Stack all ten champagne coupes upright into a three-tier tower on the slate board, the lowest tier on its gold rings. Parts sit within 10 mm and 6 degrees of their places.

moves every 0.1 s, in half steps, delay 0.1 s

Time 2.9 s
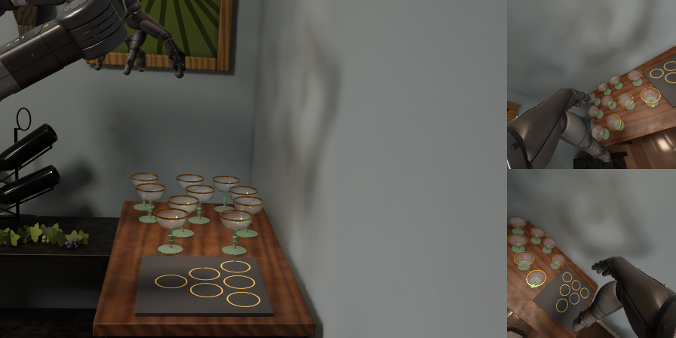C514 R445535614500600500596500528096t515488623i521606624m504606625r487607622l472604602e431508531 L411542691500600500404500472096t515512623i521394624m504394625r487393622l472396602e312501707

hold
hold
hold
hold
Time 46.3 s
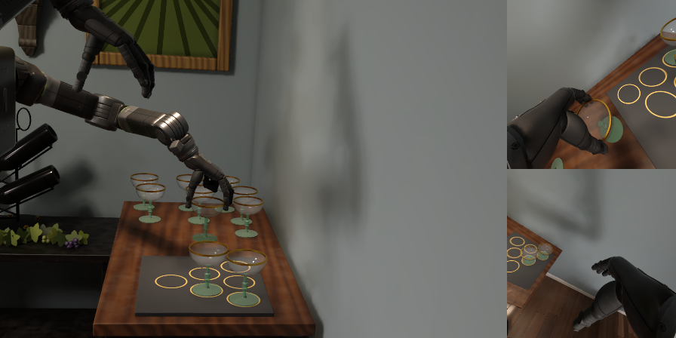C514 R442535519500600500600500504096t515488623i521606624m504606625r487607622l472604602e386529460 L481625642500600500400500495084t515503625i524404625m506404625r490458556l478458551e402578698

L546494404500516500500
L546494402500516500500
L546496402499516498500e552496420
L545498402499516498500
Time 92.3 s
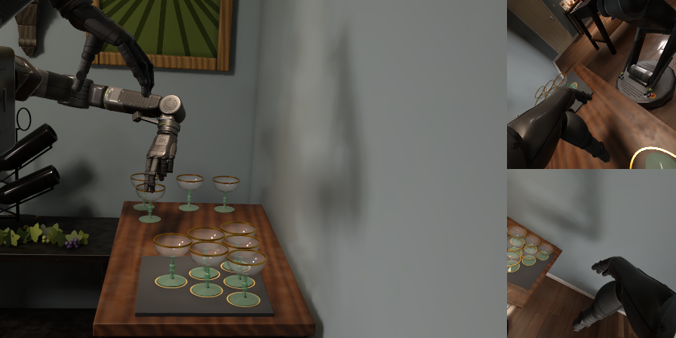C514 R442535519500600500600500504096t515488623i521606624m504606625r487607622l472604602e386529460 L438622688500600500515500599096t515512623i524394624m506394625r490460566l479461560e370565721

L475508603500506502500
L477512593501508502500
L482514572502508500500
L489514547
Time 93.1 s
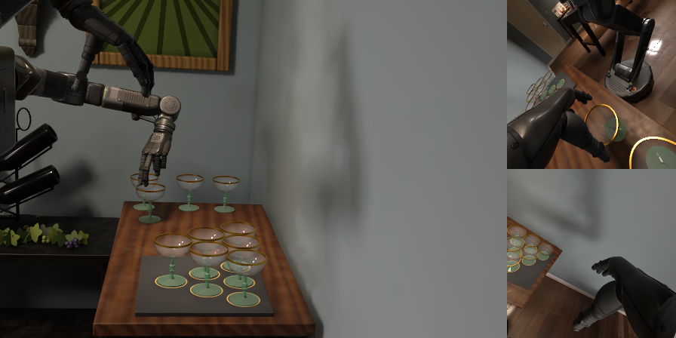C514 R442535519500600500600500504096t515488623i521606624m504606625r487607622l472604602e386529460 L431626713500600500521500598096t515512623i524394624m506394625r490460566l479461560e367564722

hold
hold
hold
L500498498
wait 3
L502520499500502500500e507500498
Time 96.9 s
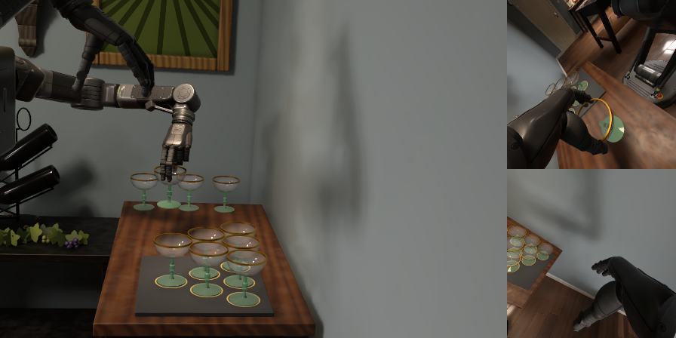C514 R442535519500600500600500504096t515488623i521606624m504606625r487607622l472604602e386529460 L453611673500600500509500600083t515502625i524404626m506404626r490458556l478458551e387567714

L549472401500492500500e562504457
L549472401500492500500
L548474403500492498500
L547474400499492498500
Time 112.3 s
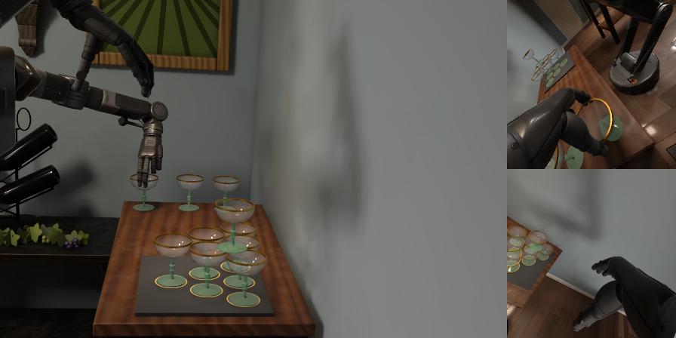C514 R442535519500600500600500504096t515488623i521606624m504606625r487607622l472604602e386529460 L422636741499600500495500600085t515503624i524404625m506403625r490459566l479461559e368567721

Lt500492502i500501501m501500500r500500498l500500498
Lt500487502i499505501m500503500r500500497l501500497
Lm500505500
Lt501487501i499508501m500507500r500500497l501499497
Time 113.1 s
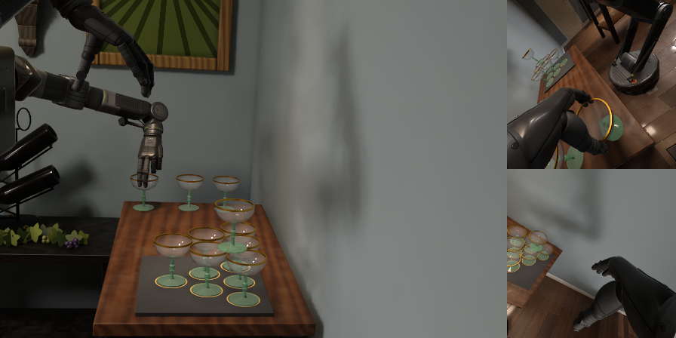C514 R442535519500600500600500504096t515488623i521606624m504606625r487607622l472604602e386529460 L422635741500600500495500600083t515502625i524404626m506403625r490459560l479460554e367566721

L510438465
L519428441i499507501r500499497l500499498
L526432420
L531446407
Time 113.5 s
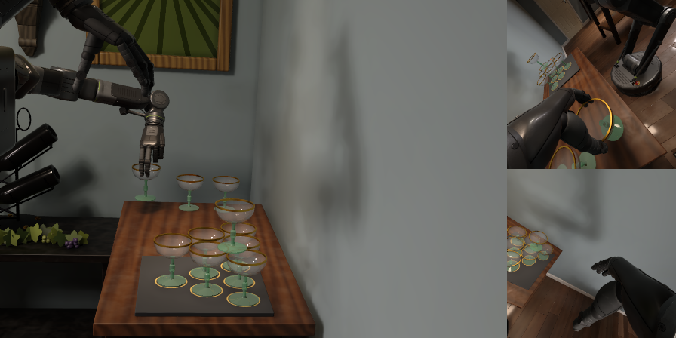C514 R442535519500600500600500504096t515488623i521606624m504606625r487607622l472604602e386529460 L426622730500600501495499600083t515502625i524404626m506404625r491459557l479459552e361560724

L535460399
L538468396498500500500r499499499l500499499e506494499
L536474394e515498497
L536478394
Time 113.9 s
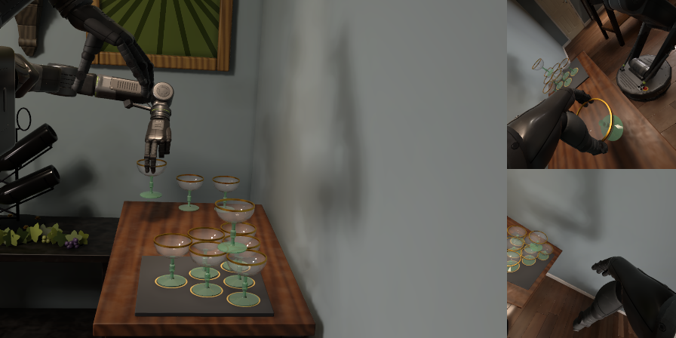C514 R442535519500600500600500504096t515488623i521606624m504606625r487607622l472604602e386529460 L434616710500600501495499600083t515502625i524404626m506403625r490458556l478458551e362558724

L536480395
L536480394
L536480394
L536480394
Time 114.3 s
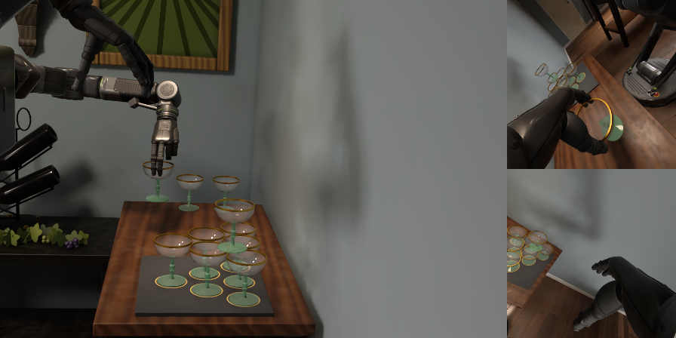C514 R442535519500600500600500504096t515488623i521606624m504606625r487607622l472604602e386529460 L441613689500600501495499600083t515502625i524404626m506404625r490458556l478458551e369562722

L538480394
L536480394e558516475
L535480397e560512471
L536480395e564514466
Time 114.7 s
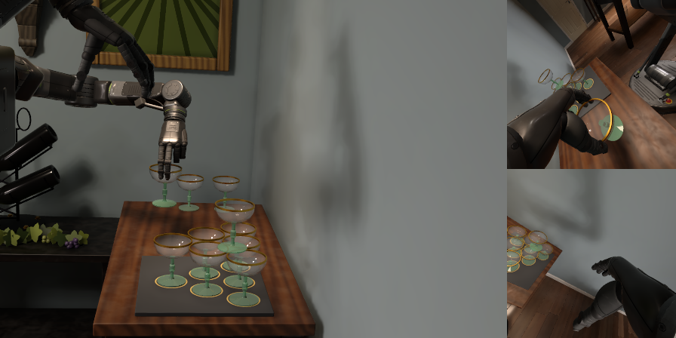C514 R442535519500600500600500504096t515488623i521606624m504606625r487607622l472604602e386529460 L450609668500600501495499600083t515502625i524404626m506404625r490458556l478458551e380566717

L534480395e565516460
L534480393e566510456
L536480395
L536480395
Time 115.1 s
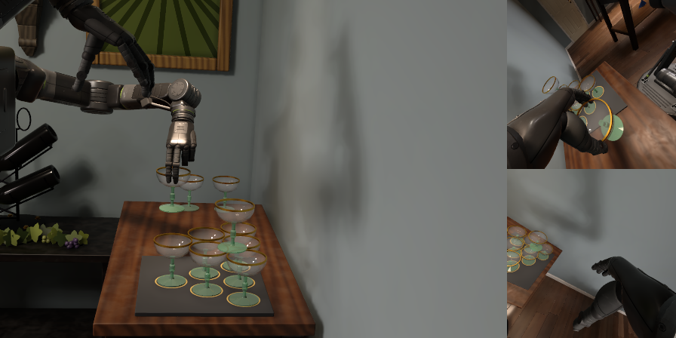C514 R442535519500600500600500504096t515488623i521606624m504606625r487607622l472604602e386529460 L457605646500600501495499600083t515502625i524404626m506403625r490458556l478458551e394568708

L534480395
L533480397
L533480397
L533482397
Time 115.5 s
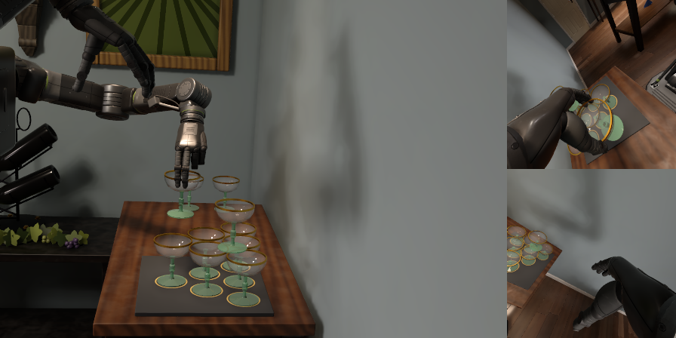C514 R442535519500600500600500504096t515488623i521606624m504606625r487607622l472604602e386529460 L465602625499600501495499600083t515502625i524404626m506403625r490458556l478458551e408569695

L535482397
L533486399e552486420
L529490408e543486426
L525496424e532490436
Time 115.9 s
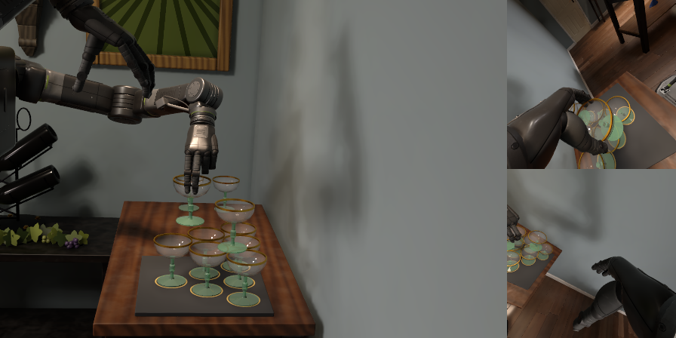C514 R442535519500600500600500504096t515488623i521606624m504606625r487607622l472604602e386529460 L473600605499600501495499600083t515502625i524404626m506403625r490458556l478458551e419567679

L516504450
L508506475
hold
L498500500499502498500
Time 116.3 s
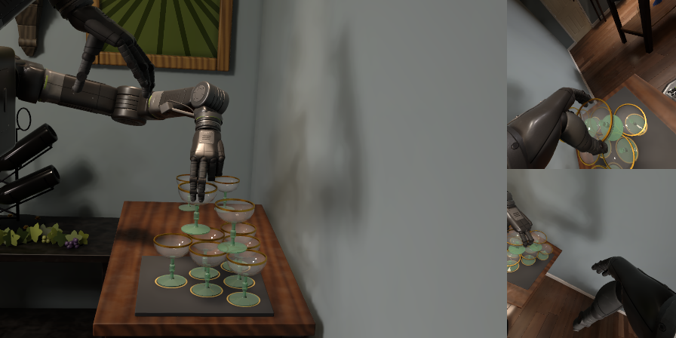C514 R442535519500600500600500504096t515488623i521606624m504606625r487607622l472604602e386529460 L476601597500600501495499600083t515502625i524404626m506403625r490458556l478458551e422567672

hold
hold
hold
L498496501
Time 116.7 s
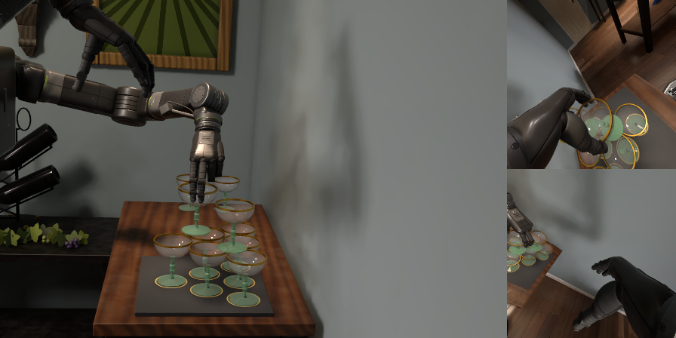C514 R442535519500600500600500504096t515488623i521606624m504606625r487607622l472604602e386529460 L476601597500600500496500600083t515502625i524404626m506403625r490458556l478458551e422567673

hold
L495496505
hold
hold
hold
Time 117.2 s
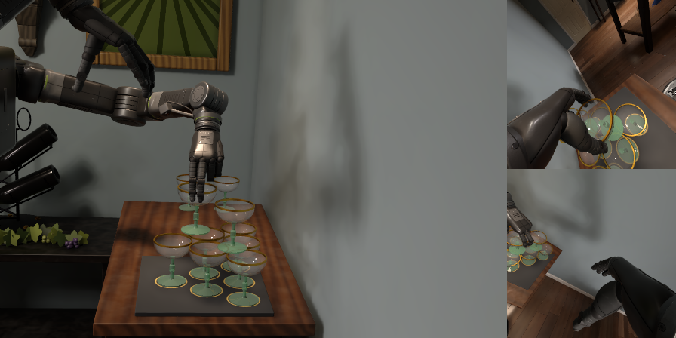C514 R442535519500600500600500504096t515488623i521606624m504606625r487607622l472604602e386529460 L475601597500600500496500600083t515502625i524404626m506403625r490458556l478458551e422567673

L499508504
L501520506498498501500
L501526506
L499522504
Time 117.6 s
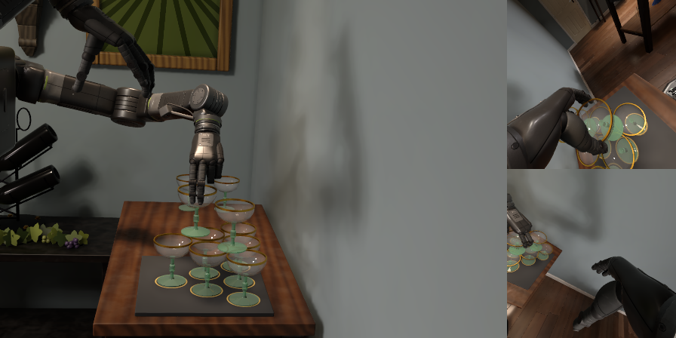C514 R442535519500600500600500504096t515488623i521606624m504606625r487607622l472604602e386529460 L476604598500600500495500600083t515502625i524404626m506403625r490458556l478458551e421569673

L498516501
L498510501
hold
hold
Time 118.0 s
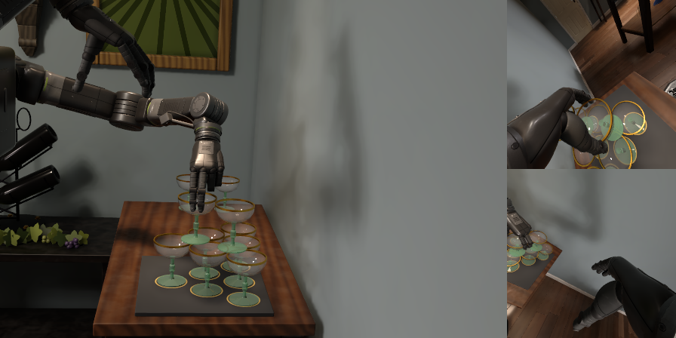C514 R442535519500600500600500504096t515488623i521606624m504606625r487607622l472604602e386529460 L476607598500600499495501600083t515502625i524404626m506404625r490458556l478458551e421571673

hold
Lt500490501i499506501m501505500r500499500
L497498503t500497500i500502500m500502500
Lt500501500i500499500m500499500r500501500
Lt500501500m500498500r500501500
Lt500502500i500498500m500498500
L498494501t500502500i500498500m500498500
L498480501t500505499i500497500m500494500r500500501l500501501
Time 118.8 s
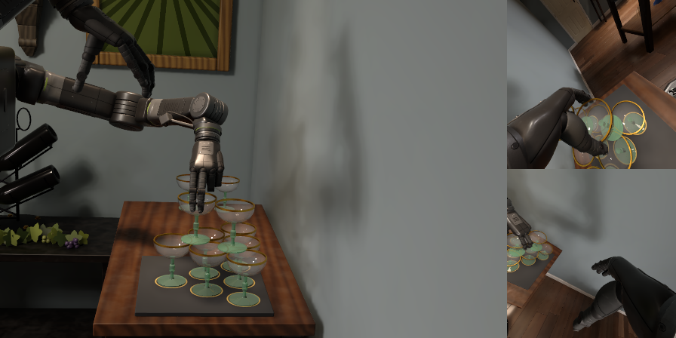C514 R442535519500600500600500504096t515488623i521606624m504606625r487607622l472604602e386529460 L476607598500600499495501600088t515504625i524401625m506401625r490458556l478458551e421571673

L498464501t500507499i500495500m500493500r500502503
L498446510500494498500i500495499m500494500r500501506l501502505
L496438526500488498500t500504499i500496499r500501504l500501503
L494446558500484500500r500500503l501502506
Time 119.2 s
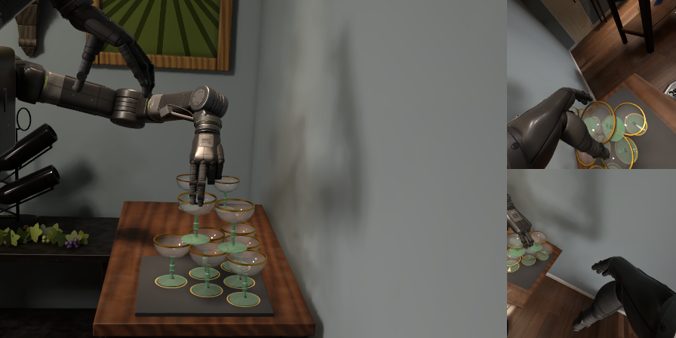C514 R442535519500600500600500504096t515488623i521606624m504606625r487607622l472604602e386529460 L476600599500600500493500600096t515511623i524396625m506394625r490460560l478460554e421567676

L491464588500482500500r500500502e470482571
L488482610500478500500r500500502l501501504e457490584
L486496616500478500500r500500502e446498586
L486508616500480502500r500500502e442504578
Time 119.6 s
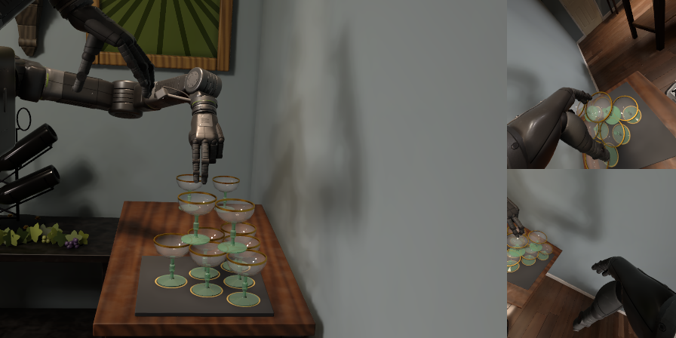C514 R442535519500600500600500504096t515488623i521606624m504606625r487607622l472604602e386529460 L473593617501600500479500598096t515512623i524394624m506394625r490460563l479461559e413565691

L489512615500480502500r500500502
L489516613500480502500r500500502
L489518615500480500500
L487520614500480500500
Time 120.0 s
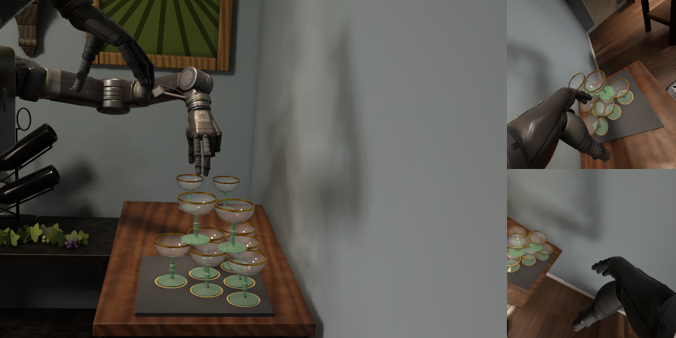C514 R442535519500600500600500504096t515488623i521606624m504606625r487607622l472604602e386529460 L471597640500600499465500594096t515512623i524394624m506394625r490460566l479461559e400566705

L487522614500480500500
L489524615502480500500
L490526611502478500500e443488540
L489526613500478500500
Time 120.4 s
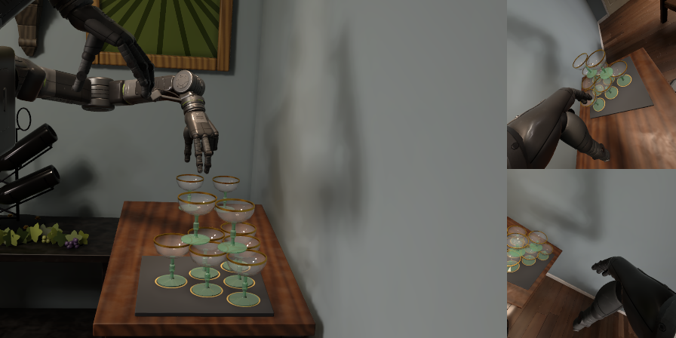C514 R442535519500600500600500504096t515488623i521606624m504606625r487607622l472604602e386529460 L468601663500600500452500588096t515512623i524394624m506394625r490460566l479461559e387565714

L488526610500480500500
L488526610500480500500
L490528611500480500500
L489530613500478500500
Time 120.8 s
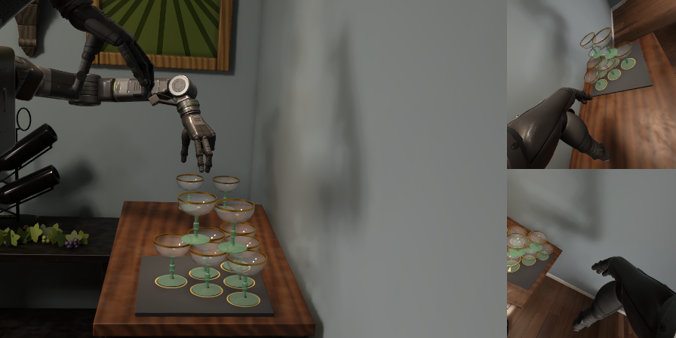C514 R442535519500600500600500504096t515488623i521606624m504606625r487607622l472604602e386529460 L465607686500600499440501580096t515512623i524394624m506394625r490460566l479461559e376564719

L490528611502478500500
L490528611502480500500
L488528608500480500500
L488530610500480500500e486494505
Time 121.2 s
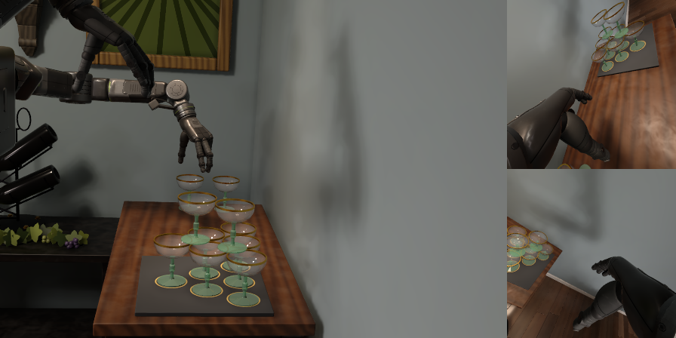C514 R442535519500600500600500504096t515488623i521606624m504606625r487607622l472604602e386529460 L463613709500600500429500570096t515512623i524394624m506394625r490460566l479461559e371563721

L490530609502480500500
L490530611502478500500
L491532605500478500500
L491530597500480500500
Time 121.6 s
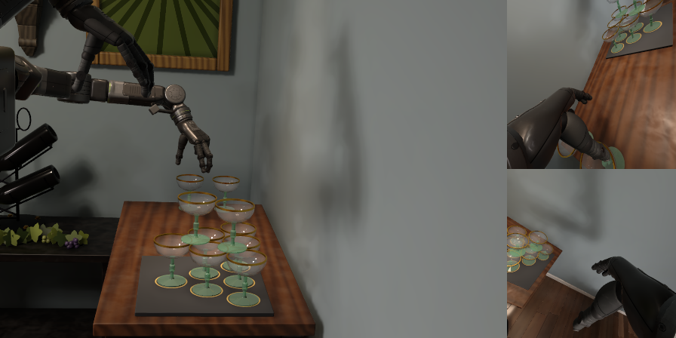C514 R442535519500600500600500504096t515488623i521606624m504606625r487607622l472604602e386529460 L460620731500600499419500558096t515512623i524394624m506394625r490460566l479461559e372564721

L492530583502480500500
L494524558502484500500
L496518532502488500500
L499508512
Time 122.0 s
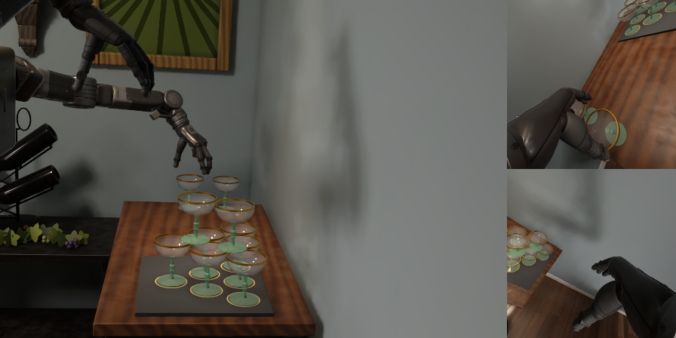C514 R442535519500600500600500504096t515488623i521606624m504606625r487607622l472604602e386529460 L458626747500600499412500548096t515512623i524394624m506394625r490460566l479461559e377567718

hold
hold
hold
hold
hold
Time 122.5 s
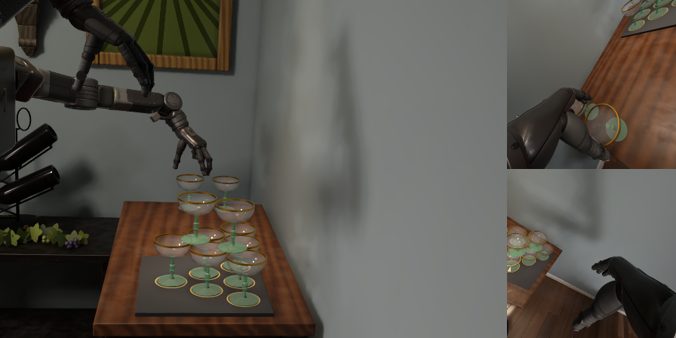C514 R442535519500600500600500504096t515488623i521606624m504606625r487607622l472604602e386529460 L458627748500600500411500547096t515512623i524394624m506394625r490460566l479461559e377567718

L501498496
hold
hold
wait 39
L499518498
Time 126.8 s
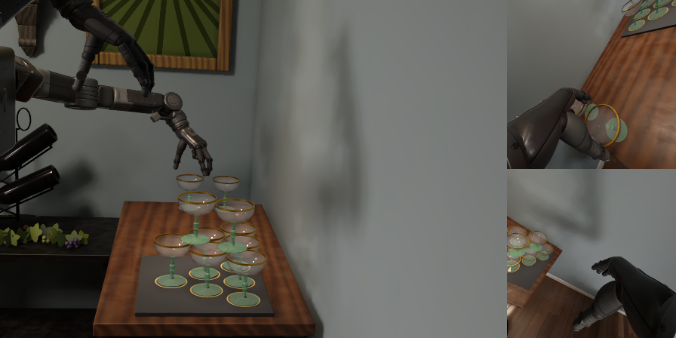C514 R442535519500600500600500504096t515488623i521606624m504606625r487607622l472604602e386529460 L458627747500600500411500547096t515512623i524394624m506394625r490460566l479461559e377567718

L496536499
L497544497
L500534498
L500518498
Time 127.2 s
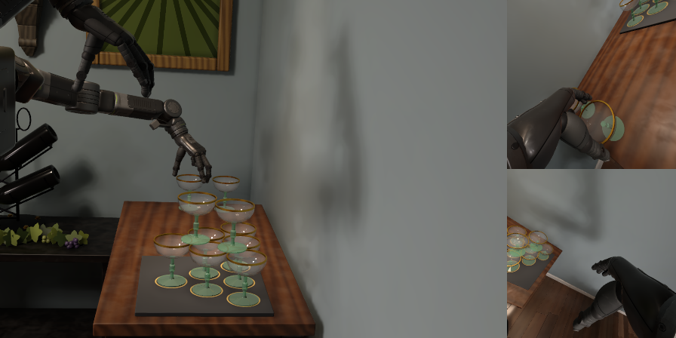C514 R442535519500600500600500504096t515488623i521606624m504606625r487607622l472604602e386529460 L458635747500600500412500547096t515512623i524394624m506394625r490460566l479461559e379570716

hold
L498498500502498499500
hold
L499498498500500500500
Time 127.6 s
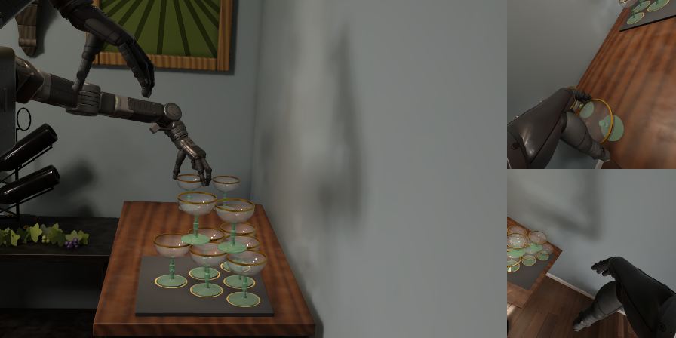C514 R442535519500600500600500504096t515488623i521606624m504606625r487607622l472604602e386529460 L458636748500600500411500546096t515512623i524394624m506394625r490460566l479461559e378571717

hold
hold
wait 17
Lt500496501i500504501m500501500
L500498500t500490501i500510501m500507500
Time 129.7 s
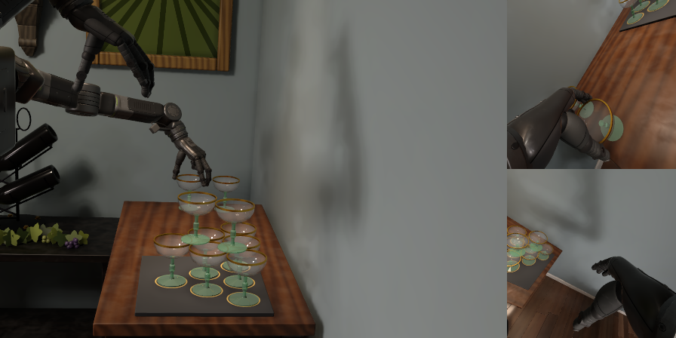C514 R442535519500600500600500504096t515488623i521606624m504606625r487607622l472604602e386529460 L458636747500600500411500546096t515511623i524395625m506394625r490460566l479461559e379571716

Li500514501m500512500
L500498498t500493501m500512500
Lt500497500i500499500m500505500
L499498498t500496501i499501500m500499500
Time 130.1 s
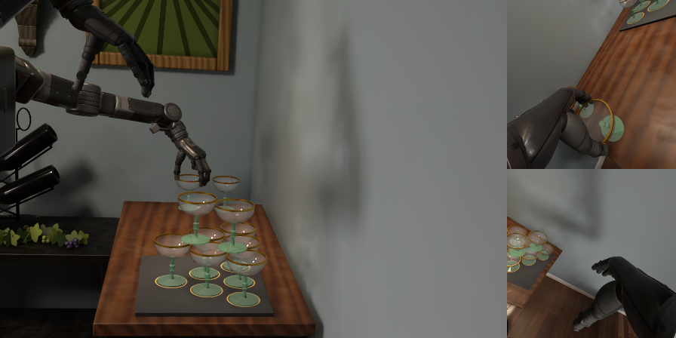C514 R442535519500600500600500504096t515488623i521606624m504606625r487607622l472604602e386529460 L458636747500600500411500546085t515505624i524405625m506405625r490460566l479461559e379571716

Lt500490501i499504500m500501500r500500499
Lt500485502i499508501m500506500r500500497l500500498
Lt501482501i500509501m500509500l501500497
L500494498r500500497
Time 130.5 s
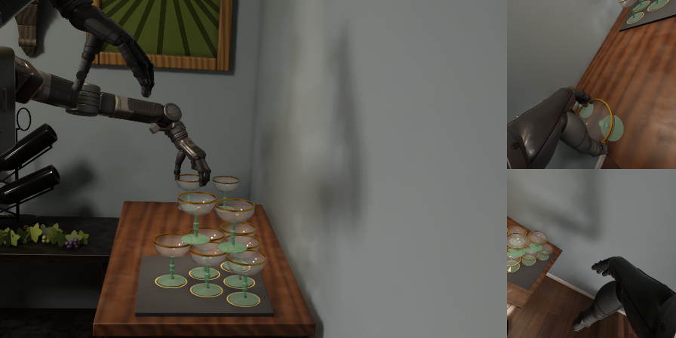C514 R442535519500600500600500504096t515488623i521606624m504606625r487607622l472604602e386529460 L458636747500600500411500546083t514502624i524405625m506404625r490460564l479461558e379571716

L501482496r500500497l501499497
L502464490t501484501i499509501r500500497
L505440472r500500497l500500498
L510424451r500500497l500500498e461460525
